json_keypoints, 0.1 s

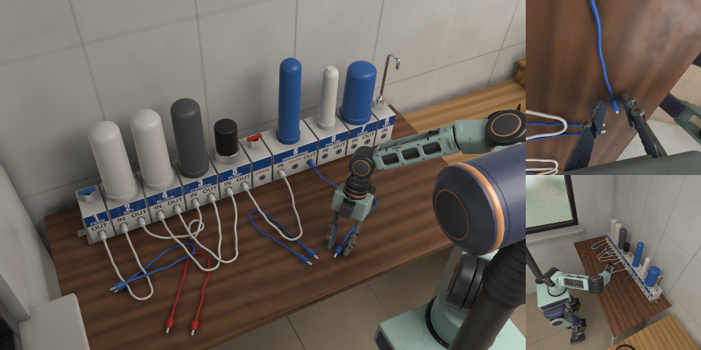R 425 58 24, -17 24 -96, -81 -59 0, 37. Base. Camera -316 605 1298, 62 -26 -74, -39 -92 -1
{"arm": {"points": [446.1, 29.8, 139.0, 448.4, 75.1, 24.3, 402.4, 41.8, 24.3]}, "base": [0.0, 0.0, 0.000]}

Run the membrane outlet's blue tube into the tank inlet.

{"arm": {"points": [446.1, 29.8, 137.0, 444.3, 72.2, 22.3, 406.5, 44.8, 22.3]}, "base": [0.1, 0.0, 0.000]}
